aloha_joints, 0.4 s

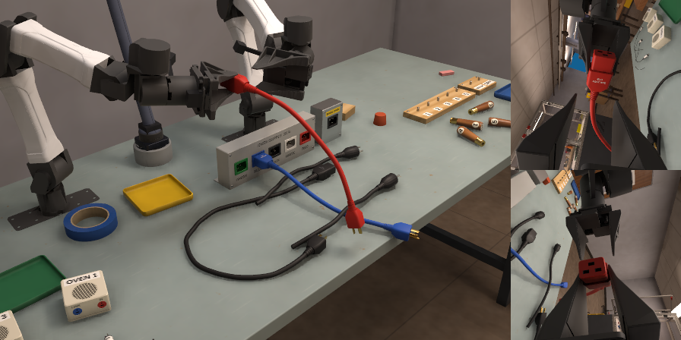R joints 33 -11 122 -10 53 87, 323 33 297, 34 93 -15, 10 12 99, 33. L joints 10 -23 142 -29 40 97, 334 88 292, 49 -87 1, -10 -7 -99, 51. Camera 1220 -617 713, -68 54 -49, 63 78 -3
[0.182, -0.409, 2.472, -0.504, 0.692, 1.701, 0.68, 0.574, -0.188, 2.123, -0.180, 0.932, 1.515, 0.44]

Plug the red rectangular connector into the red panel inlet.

[0.259, -0.351, 2.472, -0.594, 0.767, 1.738, 0.68, 0.574, -0.188, 2.124, -0.180, 0.932, 1.515, 0.31]
